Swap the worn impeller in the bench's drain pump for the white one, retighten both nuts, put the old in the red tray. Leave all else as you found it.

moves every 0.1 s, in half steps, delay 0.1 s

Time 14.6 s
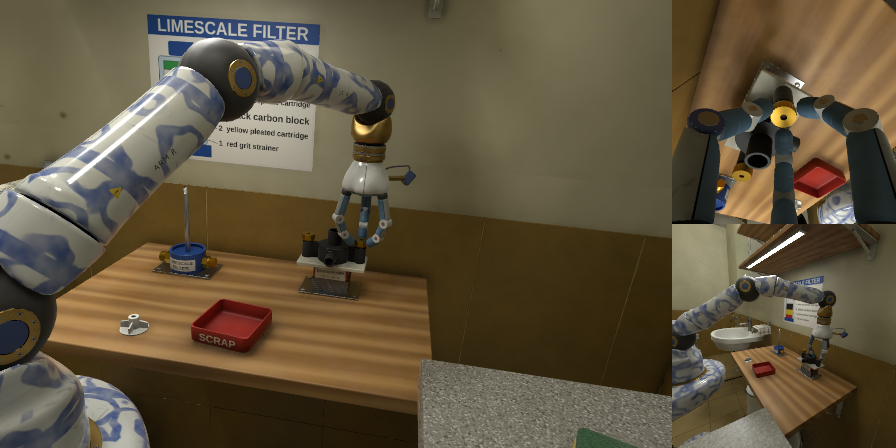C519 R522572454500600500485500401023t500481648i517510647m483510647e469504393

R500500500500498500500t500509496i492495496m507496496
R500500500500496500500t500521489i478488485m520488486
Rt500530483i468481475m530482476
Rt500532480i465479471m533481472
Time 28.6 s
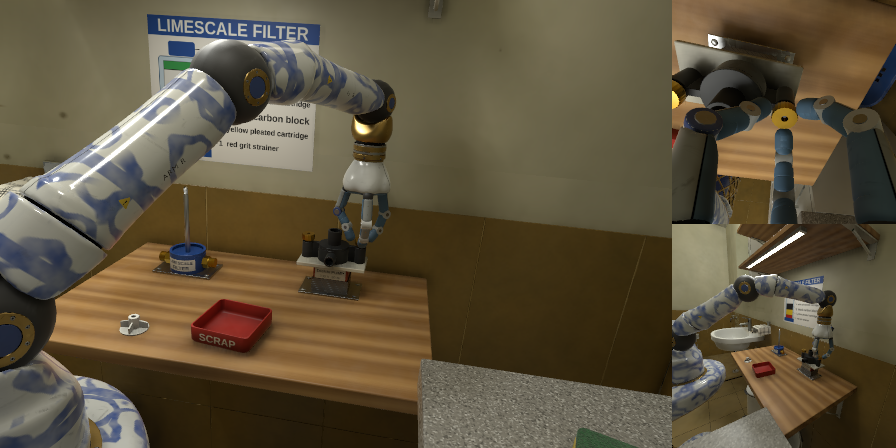C519 R522572454500600500589500454027t500479647i518511646m481511647e473504390

Rt500505500m505497500
R502498499500496500500t500501499i499499499m502499499
Rt500513493i483490490m517490490
R500500500500496500500t500525485i469482477m531483476
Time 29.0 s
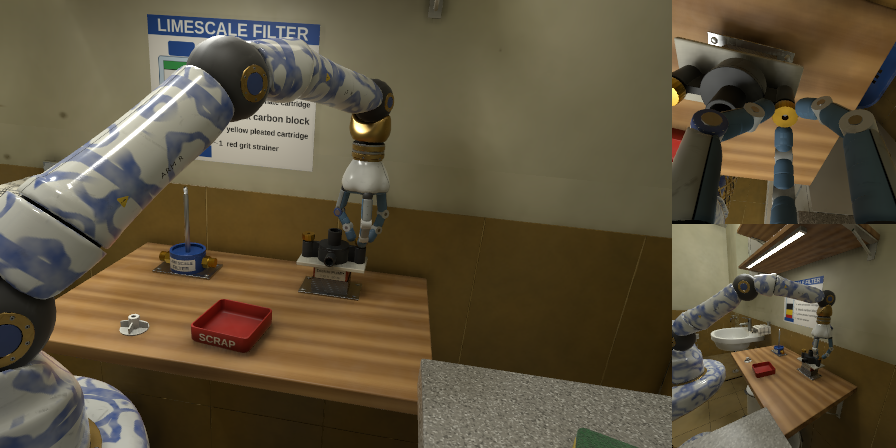C519 R522572454501600500590499456022t500481647i517510647m484509647e473503390

R500500500500482500500t500532479i463478468m537479467
R500498500500462500500t500533477i462477465m538479464
R500500500498434501500t500532478i464477466m537480466e513500490
R498506501499410503500t500527480i464480466
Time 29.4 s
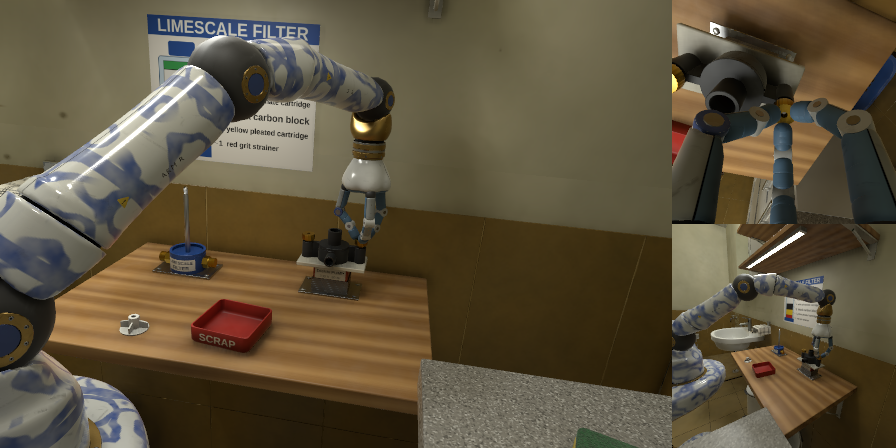C519 R522571454501600500597499475011t500488644i514507645m489506644e474503389

R498506501499400503500m535481466
R497506502499398503500
R496506500499396503500
R496506500498396504500
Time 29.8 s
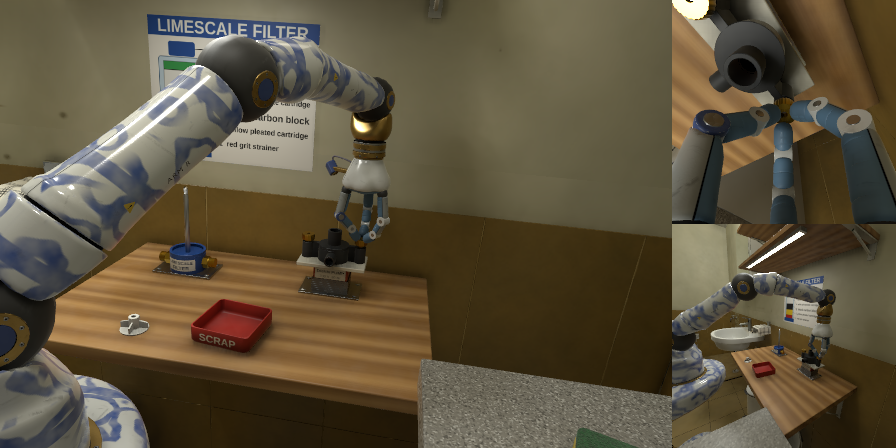C519 R523571454501600501588499547011t500488644i514507645m489506644e477503386

R496506500497396502500
R495506499497396502500
R495506499498398504500
R495506499498396504500
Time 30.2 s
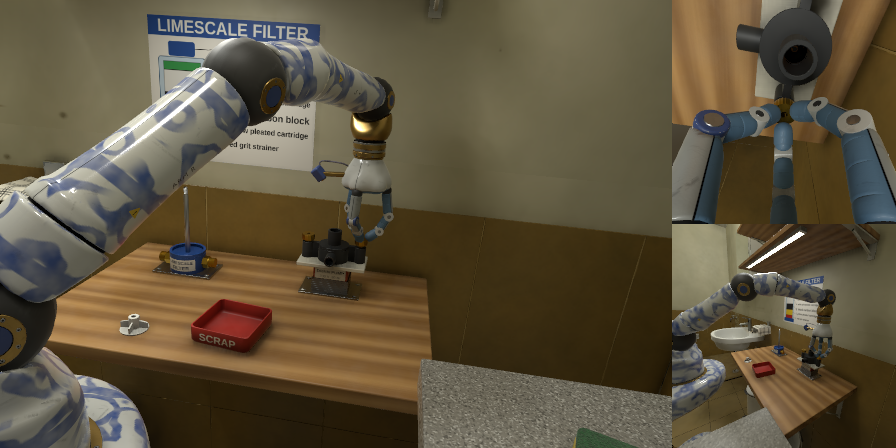C519 R523571455502600501531499595011t500488644i514507645m489506644e479504385

R495506499497396502500e518512491
R493506497497398502500
R495506496497396502500
R495506496497396502500
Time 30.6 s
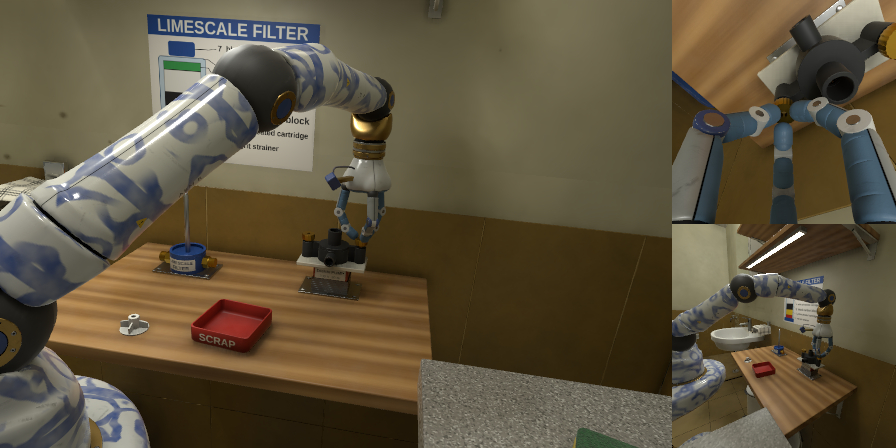C519 R523571455501600501457499590011t500488644i514507645m489505644e482505383

R495506496497396502500
R497506495497396502500
R497506495497398502500
R497506495496398500500
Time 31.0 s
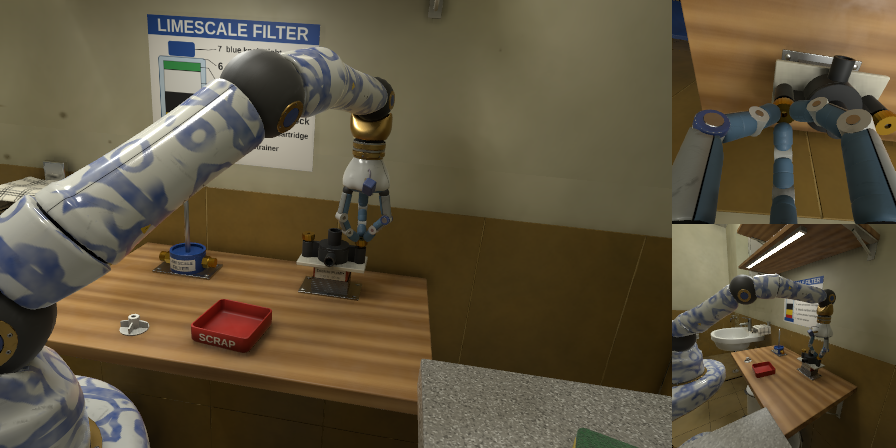C519 R522571455501600501406500534011t500488644i514507645m489505644e484507382

R497506495496396500500
R500506496497396502500
R500506496498396501500e518512491
R500506496498400501500
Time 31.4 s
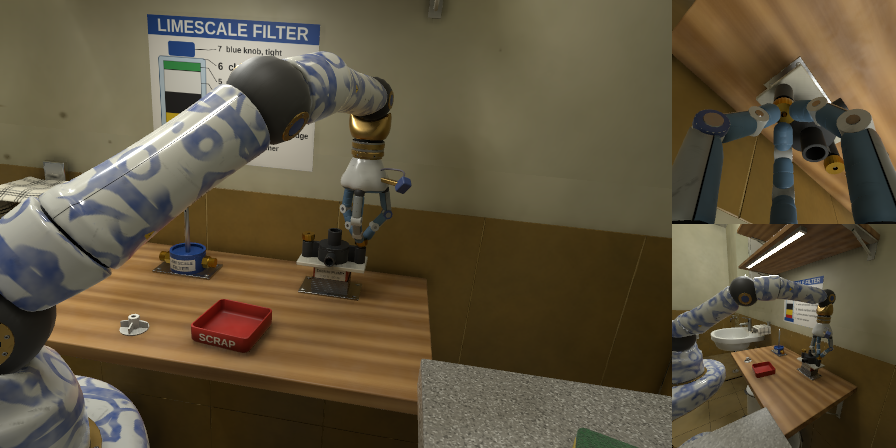C519 R522571455501600500408501460011t500488644i514506645m489505644e487509381

R501506497498414501500
R501506497498434501500
R501506497498462501500
hold
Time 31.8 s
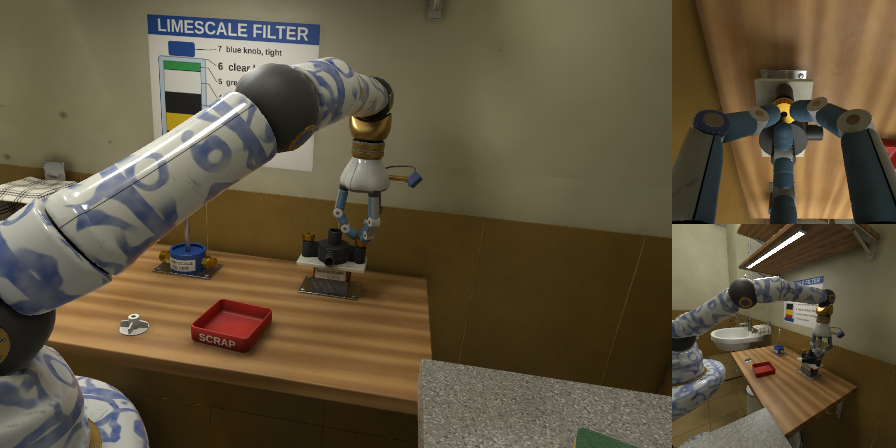C519 R522571454501600501442501419011t500488644i514507645m489505644e488510380

hold
R502504499t500527481i464481467m534481467
R502502499499504498500t500520487i471485478m527485478
R501500497499520498500t500504498i489495494m509496495
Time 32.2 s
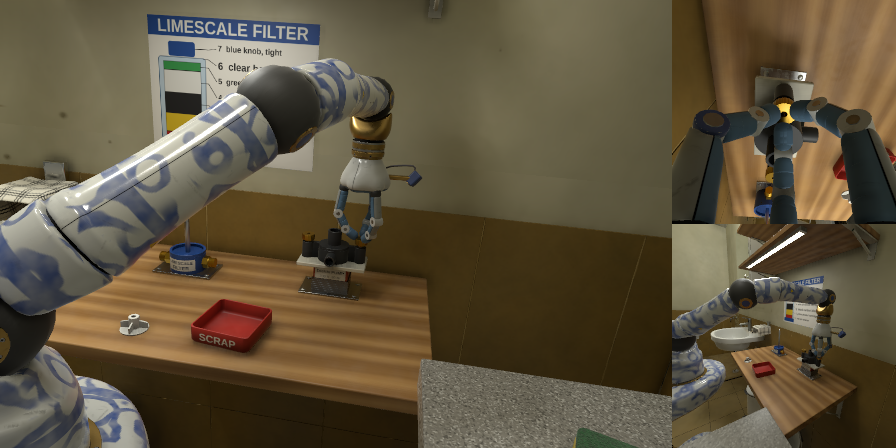C519 R522571454501600500446501416011t500488644i514507645m489506644e488510380

R501498497500540500500t500492502i503503501m494504501
R502496499500572500500t500490503i505505502m492506503
R502498499499598498500t500489503i506506502m490507503
R500500500499610498500i504503502m494504502
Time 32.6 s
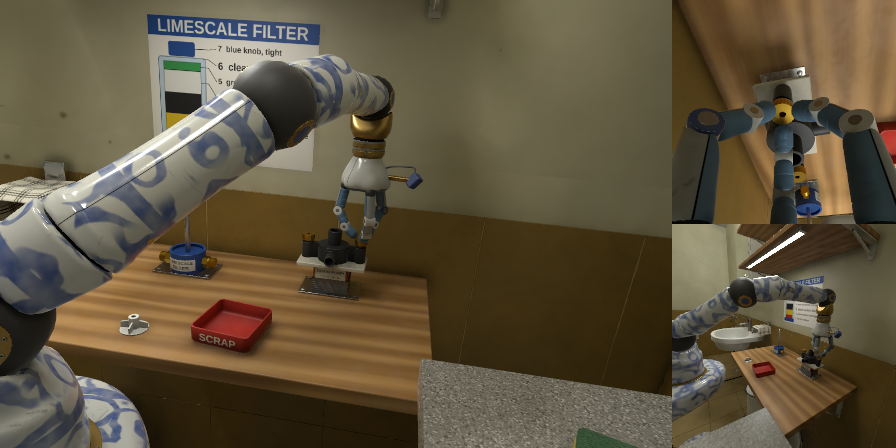C519 R522570454501600500412501452025t500479646i517510646m483510646e487509381

R500500500502612499500t500499500m498501500
R500498500502612499500e492494502
R498498501500612500500t500502500m501499500
R500500500499612498500
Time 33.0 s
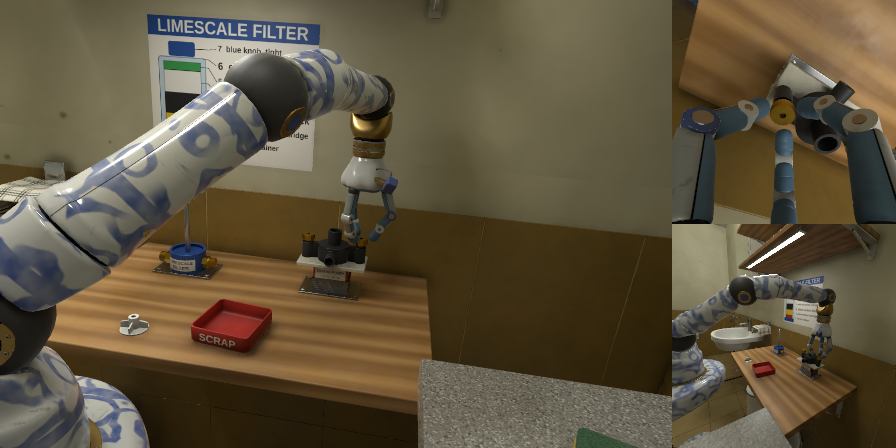C519 R522570454500600500406500534028t500478646i519511647m481511646e484507382

R500500500501612497500
R499500498502612499500
R500500500502612499500
R500500500500612500500
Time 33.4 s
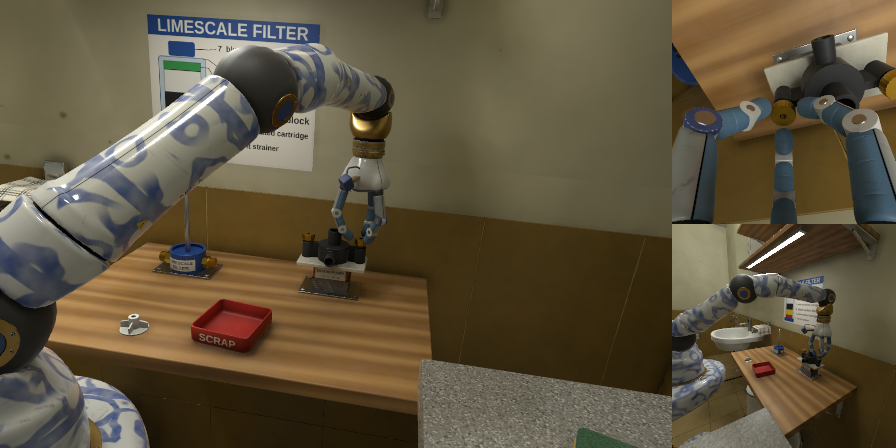C519 R522570454501600500453500588027t500478647i519511647m481511647e482505383

R500500500500610500500
R500500500501612497500e491496505
R500498500501612497500
R500498500502612499500
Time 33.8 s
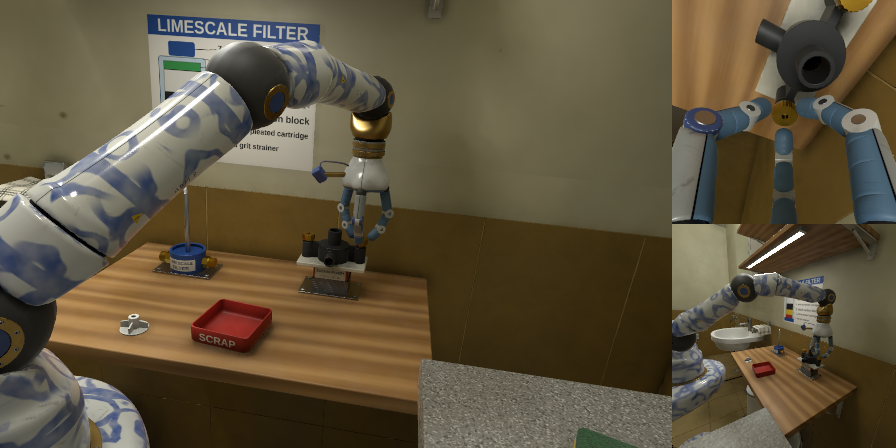C519 R522570454501600500544500590027t500478647i518511647m481510647e479504385

R500500500502612499500
R500500500500612500500
R502500499499612498500
R500500500501612497500
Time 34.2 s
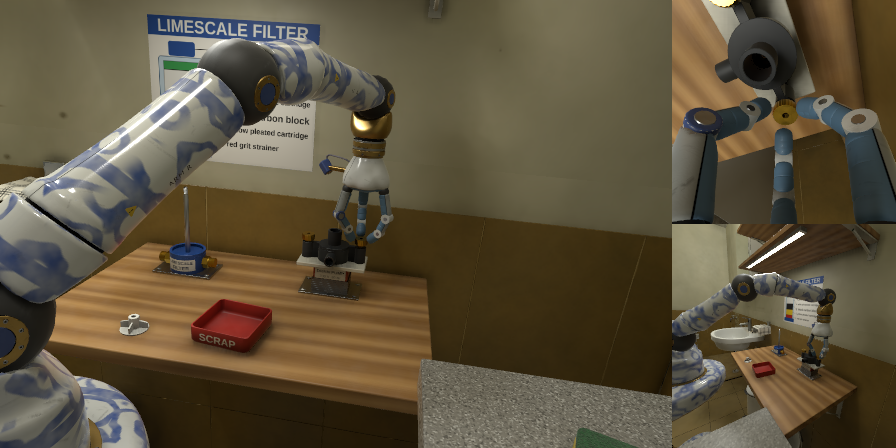C519 R522570454500600500596500527027t500478647i518511647m481510647e476504388

R499500498501608497500
R500504500502592499500
R500508500502572499500
R502506499500542500500
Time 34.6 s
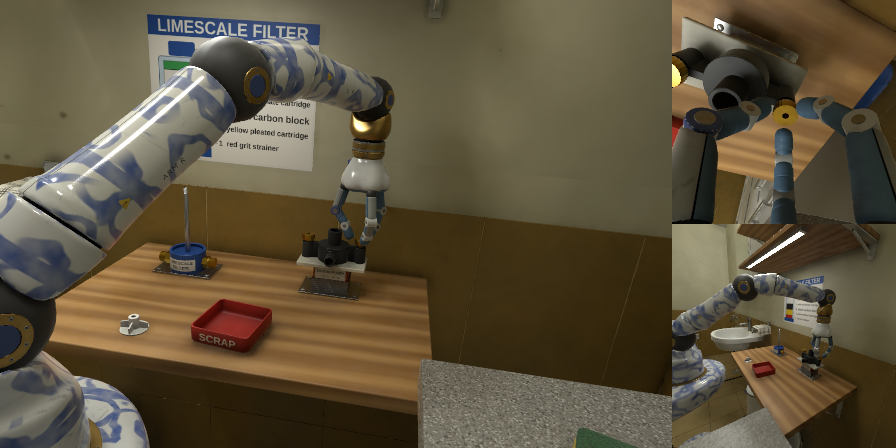C519 R522571454501600500591499460027t500478647i518511647m481510647e473503389

R500502500
hold
hold
R500498500500498500500t500503500i497498500m503499500
R500498500500496500500t500505500i495497500m505498500
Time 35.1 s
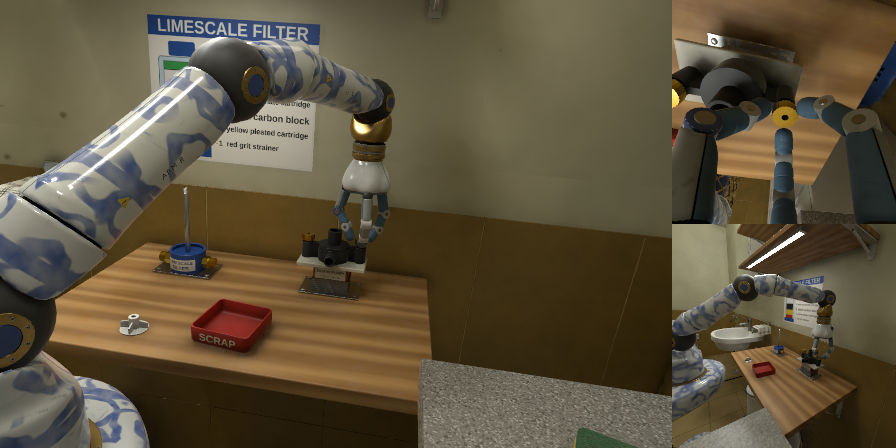C519 R522572454500600500589500454027t500479647i519511647m481510647e473503390

Rt500505500m505497500
R500500500500498500500t500501500i498499499m503498500
R500500500500498500500t500513493i481489489m516490490
R500500500500494500500t500523486i470482478m527484479
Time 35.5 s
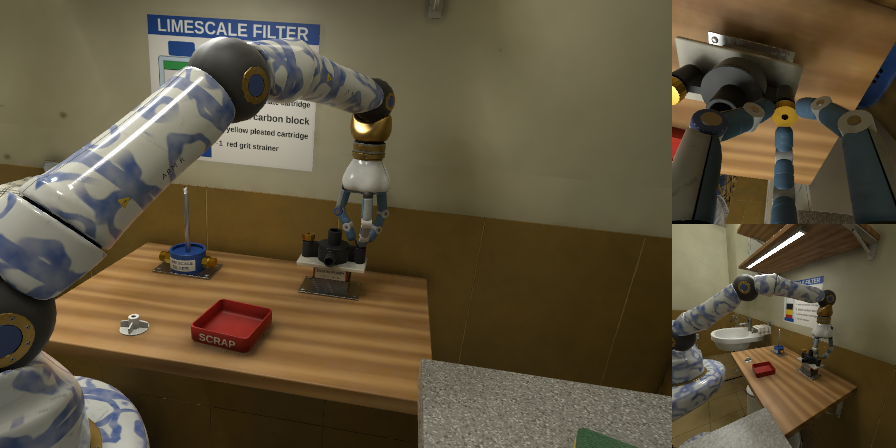C519 R522571454500600500590500456022t500481647i517510648m484509648e473503390

R500500500500482500500t500521488i472483480m526486481
R500500500500464500500t500521488e512500493
R499504503499434503500t500517490i474483480m525488482
R498506501499410503500t500518489i474482479m526488481
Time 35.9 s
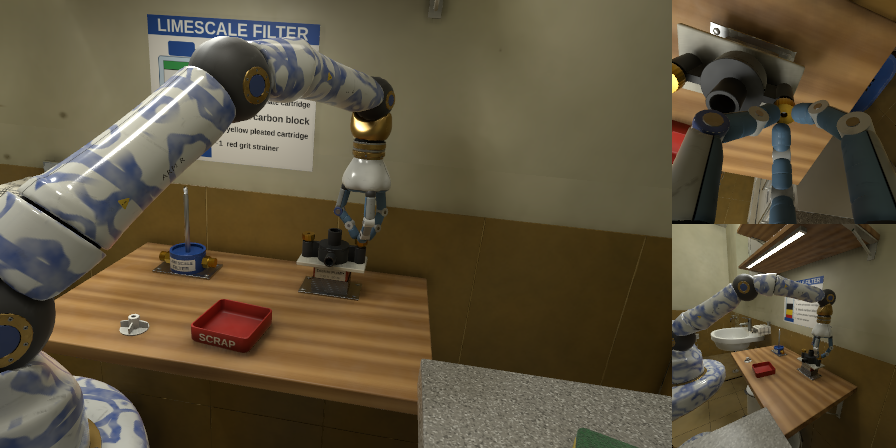C519 R522571454501600500597499475012t500487644i512510645m487504644e475504388

R498506501499400503500i473482478m527488480
R497506499499396503500t500520488i473481477m528488479
R497506499499396503500i472480476m529487478
R496506500499396503500t500521487i471480476
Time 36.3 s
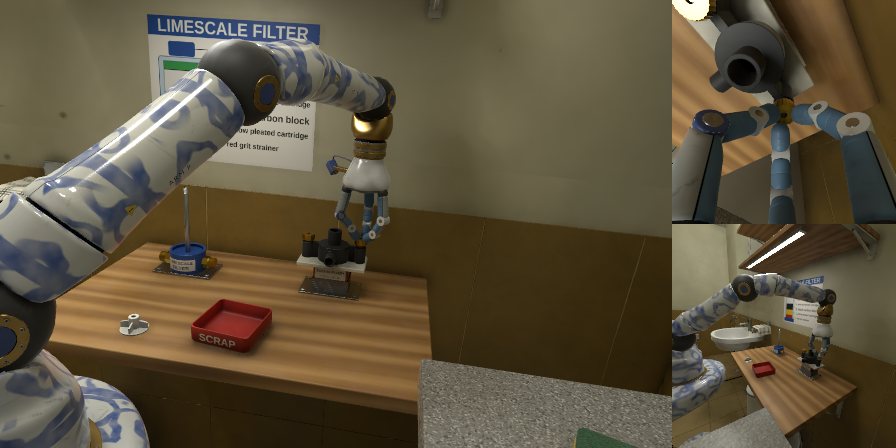C519 R523571454501600500588499547012t500488644i511510645m487504644e477504387

R496506500499396503500t500522486i470480474m531486476
R497506499499396503500
R496506498499398503500t500523485i470478472m532486474
R496506498498398504500t500524484i469478471m533485473
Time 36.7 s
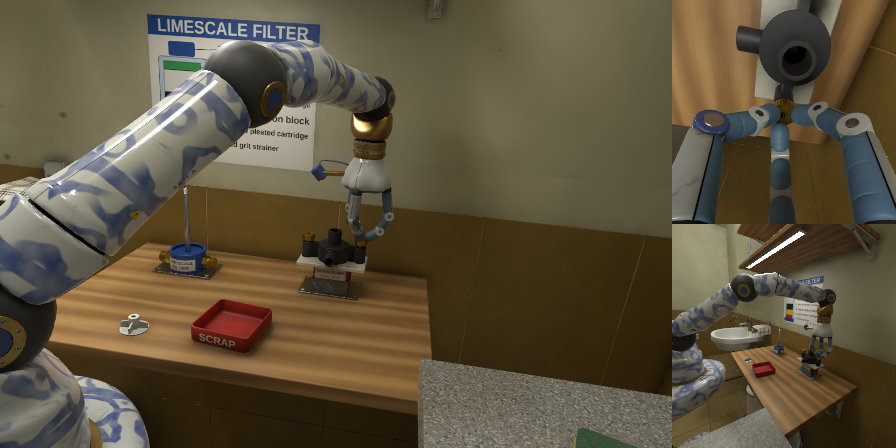C519 R523571455501600501540499592012t500488644i511510645m486503644e479504386

R496506498497396502500
R496506498498396501500t500525483i468477469m535485471e520508490
R498506497499396503500
R498506497498396504500t500526482i468477468m537485469
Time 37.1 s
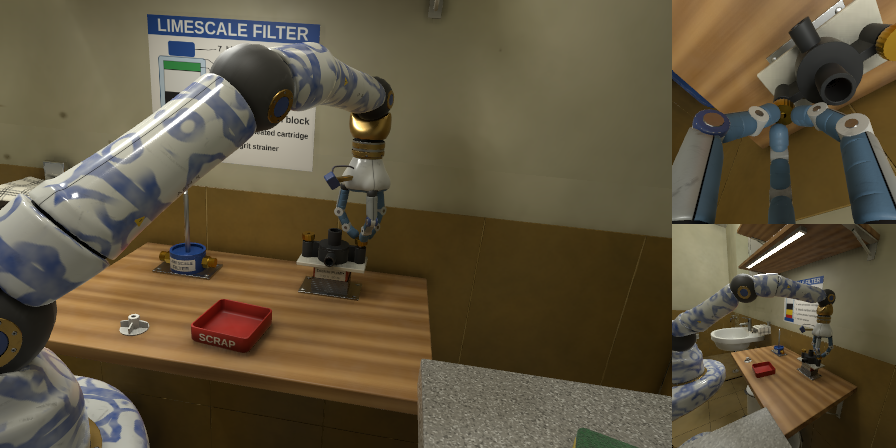C519 R522571455501600501457500590012t500487644i510510645m485502644e482505383

R499506498497398502500
R499506498497398502500
R501506497498396504500
R501506497498396504500
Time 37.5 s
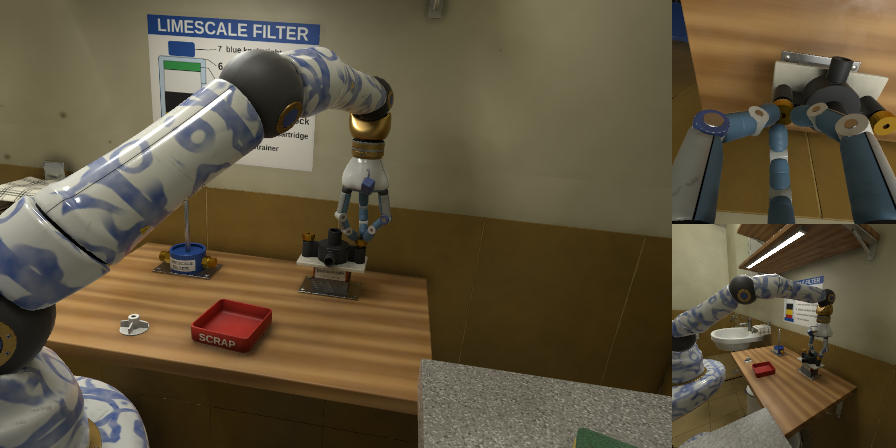C519 R522570455501600501406501535012t500487644i509510645m485502644e485507382

R502506499498396501500i469477469m536486470
R500506500498396501500
R500506500498398501500
R500506500498400501500e516514495
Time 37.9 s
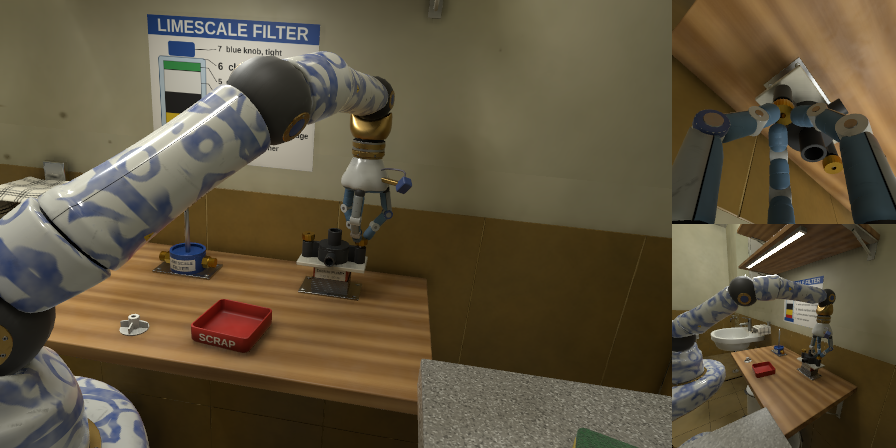C519 R522570454500600501408501460012t500487644i509510645m485502644e487508381

R500506500498414501500
R500508500498434501500
R498508501498462501500
hold
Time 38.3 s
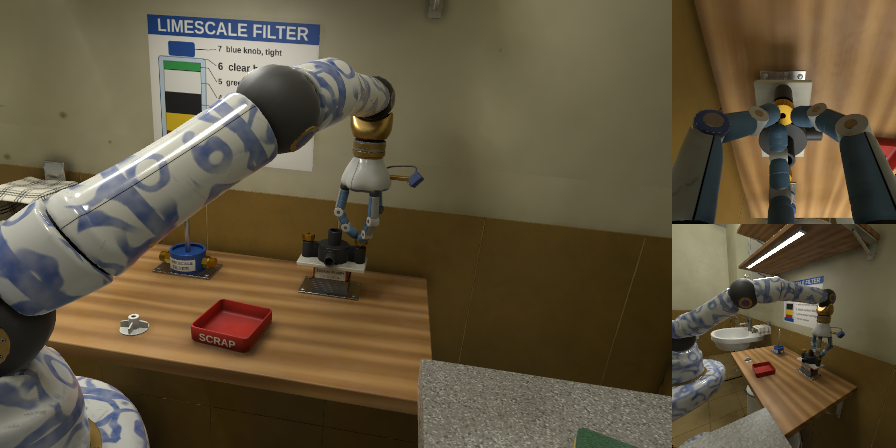C519 R522570454500600501441501419012t500487644i509510645m485502644e489510380

R498508501500496500500
Rt500525483i469477470m536486471
hold
Ri469478470m534485471
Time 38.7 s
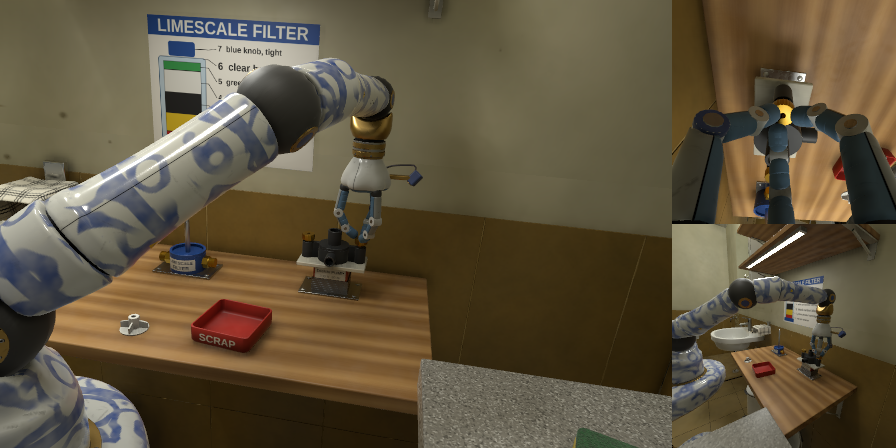C519 R522570454501600501447501415012t500487644i509510645m485502644e489510380

R498504501t500518489i477483480m527489481
R498502501498502501500t500503498i494493495m509499495
Rt500491502i508501501m496506502
R498500501500506500500t500489503i511502502m493508503
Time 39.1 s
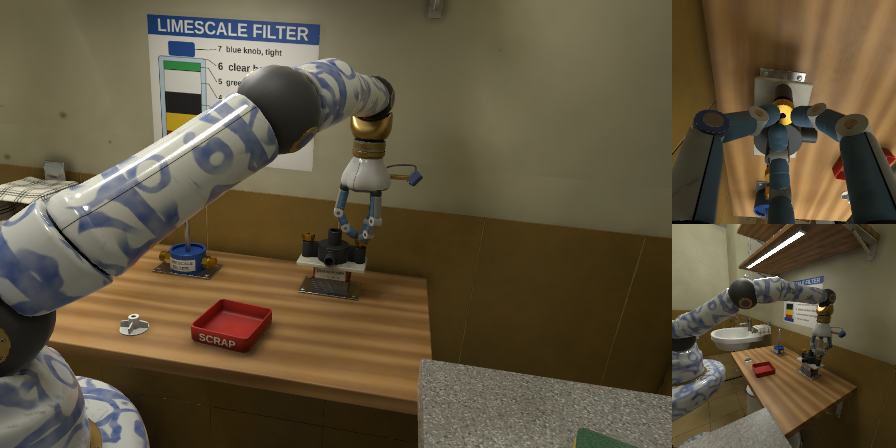C519 R522570454500600500446501416012t500487644i509510645m485502644e489510380

R499500503500524500500t500488503i512502502m492510503
R501500502500548500500i507502502m495507502
R498500501500578500500t500499500i502500500
R499500498499602498500i499500500m497503501
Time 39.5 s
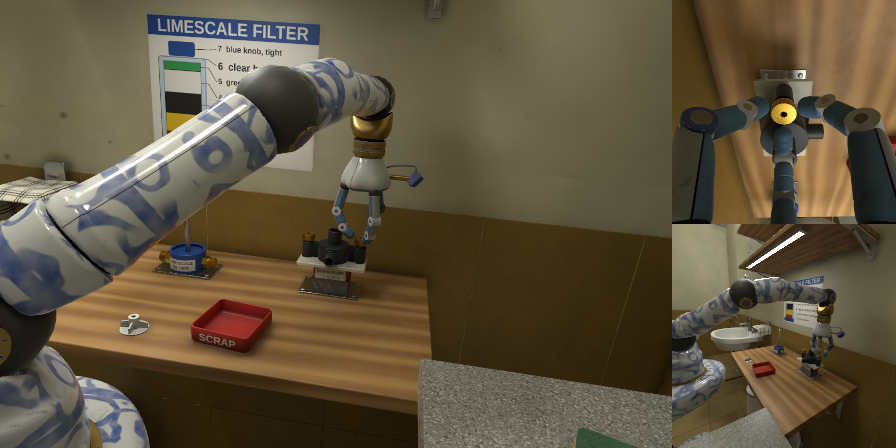C519 R522570455500600500431500427030t500475647i521511647m482510646e488510381

R500500500499612498500t500502500
R500500500501616497500m500500499
R500504500501616497500m501499500e494492501
R499506498500610500500
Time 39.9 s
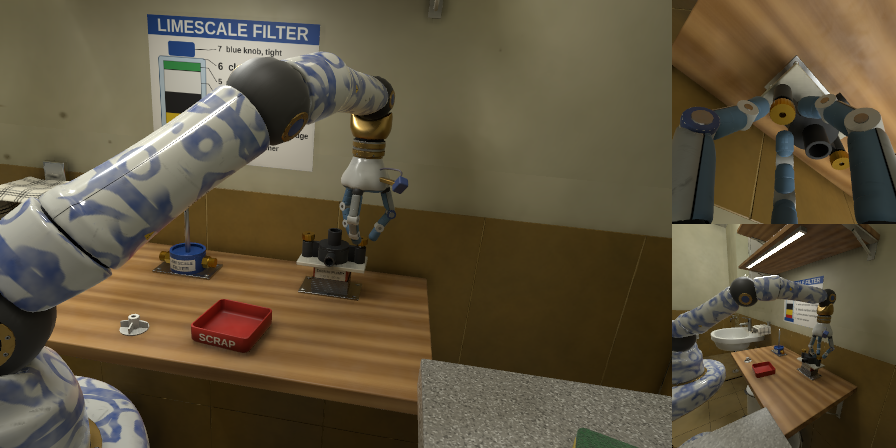C519 R522571455501600500401501510031t500477647i520511647m480512646e485507382

R502508499500590500500
R500508500500566500500
R500506500500536500500
hold
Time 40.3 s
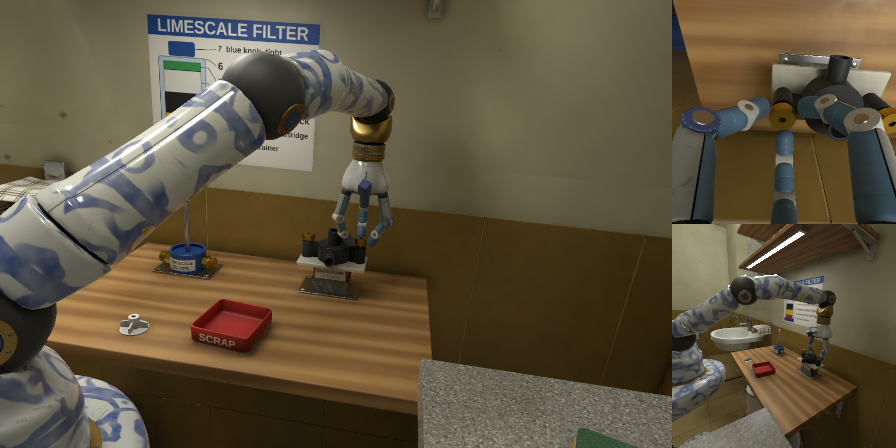C519 R522572454500600500424500565030t500477647i520511647m480512647e484507383

hold
R500500500500500500500
hold
Rt500503500i497499500m503498500
Rt500505500i496498500m505497500
Rt500505500i496498500
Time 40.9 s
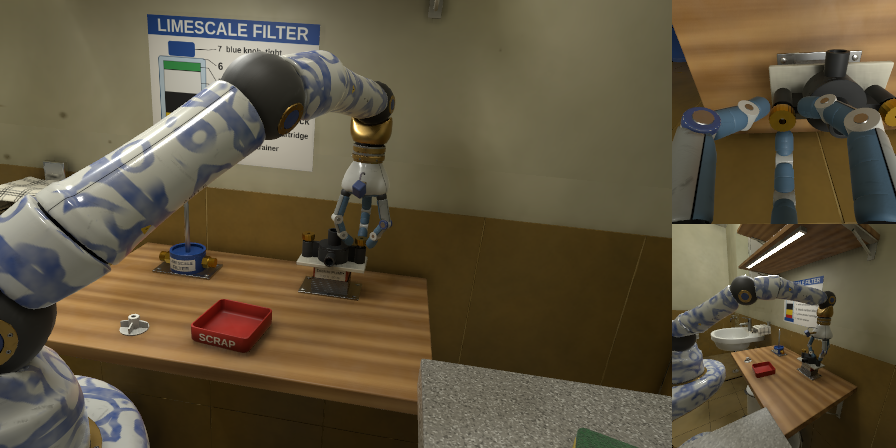C519 R522572454500600500425500566027t500478647i519511647m481511647e484507383

Rt500505500i496497500m505497500
Rt500500499i496497500m501499500
Rt500505498i495497498m507496497
Rt500512494i487493492m515491491
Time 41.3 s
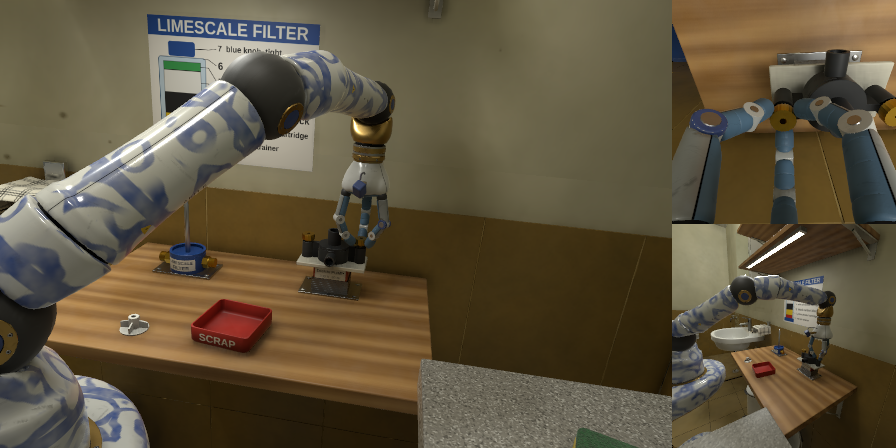C519 R522572454500600500425500566022t500481647i516509647m483510648e484507383

Rt500514494i485492491m517490490
hold
R500498500500496500500i487493493m515489491
R500498500500490500500
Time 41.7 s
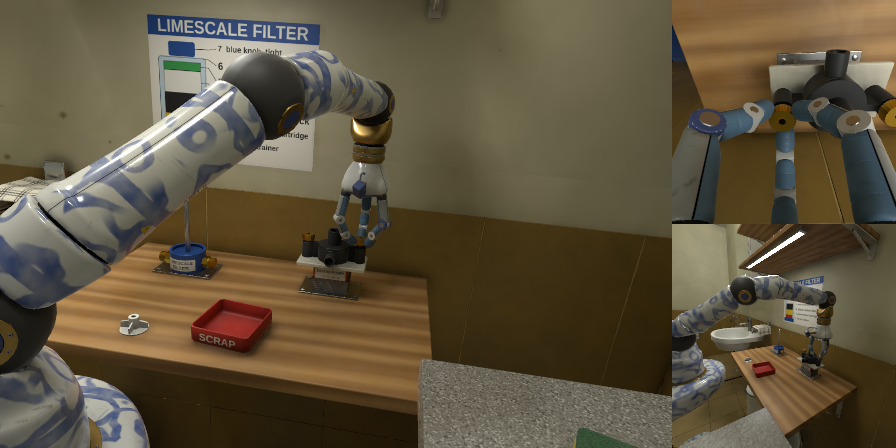C519 R522572454500600500425500566019t500481647i514508646m485510647e484507383

R500498500500476500500
R500498500500458500500
R500496500500430500500
R500496500500406500500t500515493i485491491m516487490
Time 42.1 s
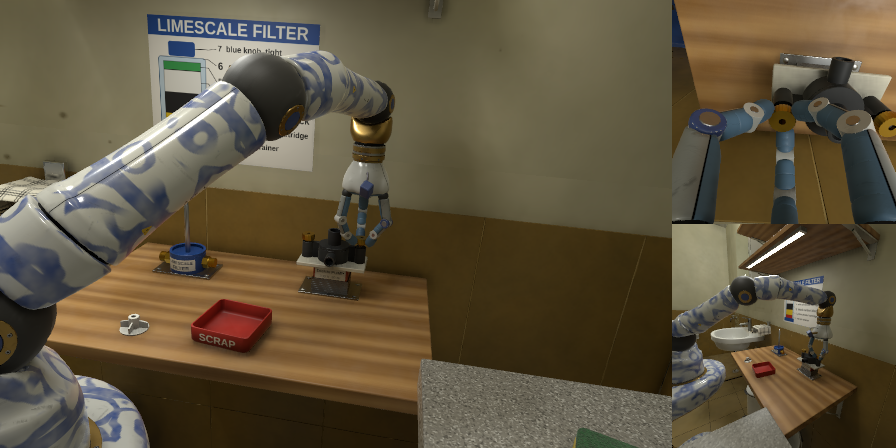C519 R522572454500600500414500551019t500481647i514508646m485510647e484507383

R500498500501398502500t500517492i483490490m518486488
R500498500501400502500t500518491i481489488m520485486
R500498500500424500500
R500498500500452500500
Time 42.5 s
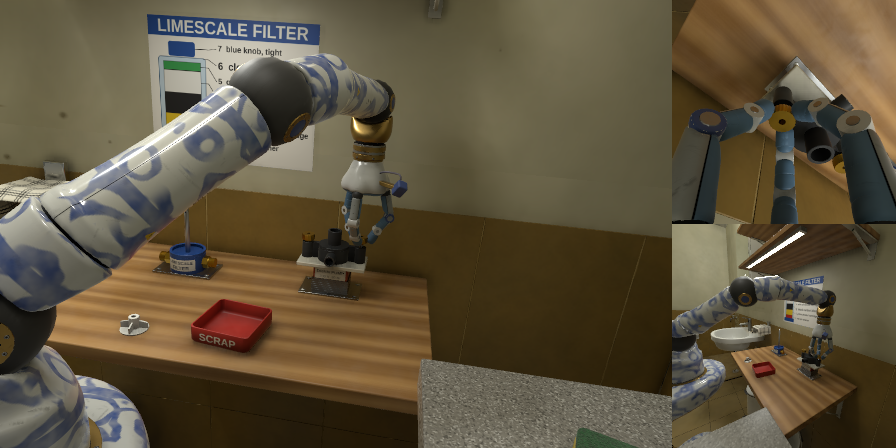C519 R522572454500600500403500474019t500482647i514508646m485509646e486508381

R498498501500478500500i482489489
R501500502500494500500
Rt500513494i488493494m513488492
Rt500515493i486492492m515486490
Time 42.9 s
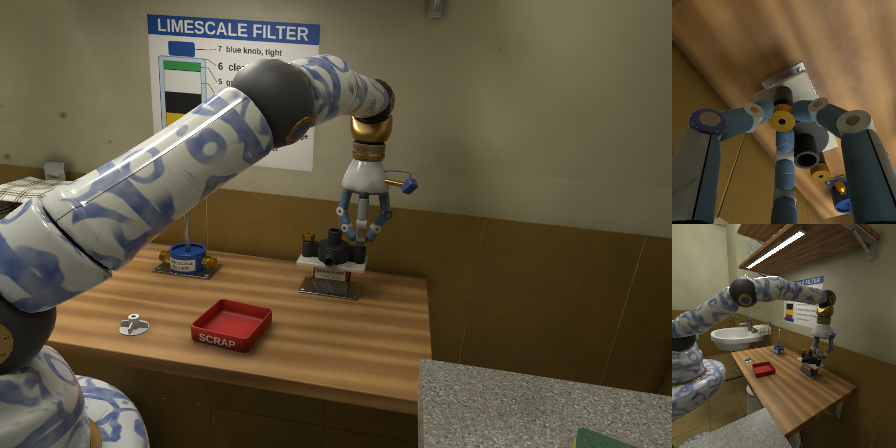C519 R522572454500600500408500460019t500482647i514508646m486510646e487509381

R500496500t500518491i482490489m518485488
R501482497500504500500i481489488m519484487
R504466491500512500500
R514456473500536500500t500513494i488493494m513488492
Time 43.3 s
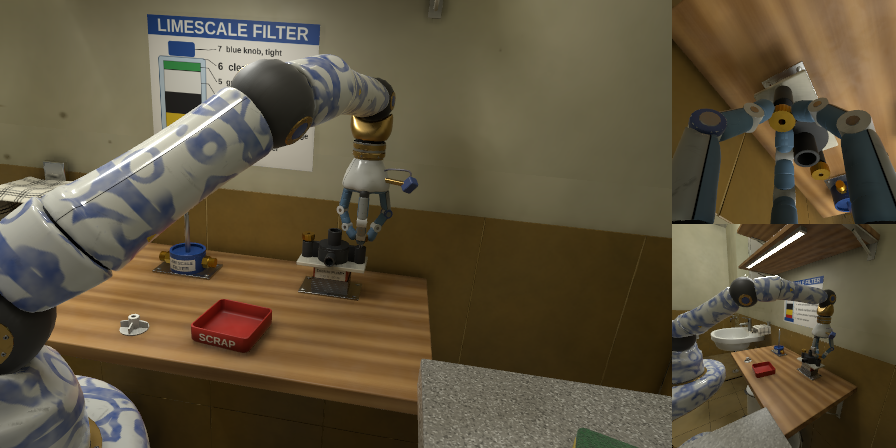C519 R522569454500600500407500462018t500481647i513508645m485509646e486508381

R524454455500564500500i489493494e502474468
R530462442500584500500t500515493i488492493m515487491e504470460
R534478437500596500500t500516492i486490491m517486489e500468458
R534506437499602498500t500518491i484489490m519485487e500472461
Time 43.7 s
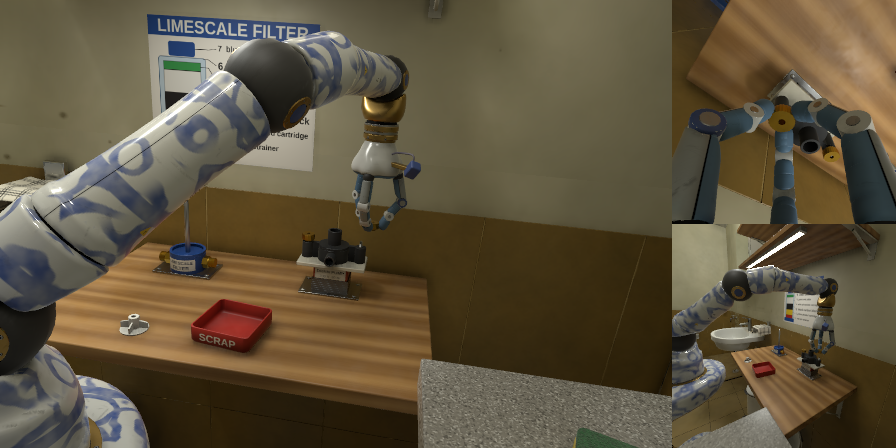C519 R527561446500600501400500503019t500481647i514508646m484509647e486503375

R530532442499604498500i483489489m520484486
R524552455500602500500
R517564466500602500500
R513572478500602500500
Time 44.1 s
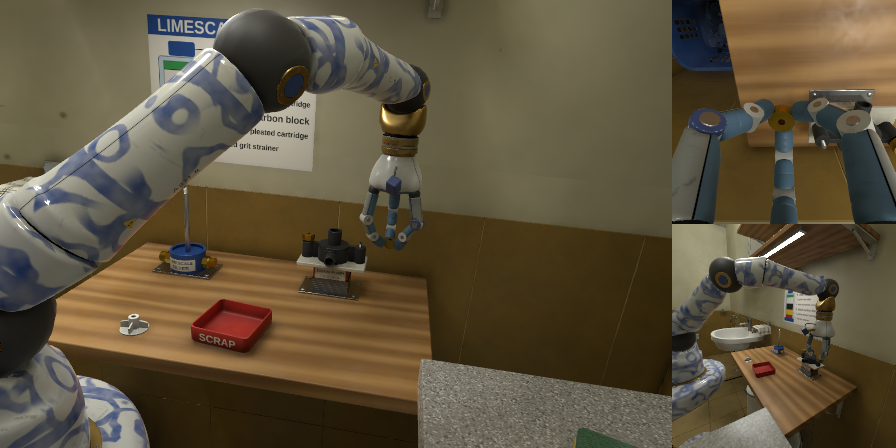C519 R534569433500600500438500578019t500481647i514508645m485509647e486497367

R508574486499602498500
R505576490499602498500
R502576492500600500500
R501566495502590499500
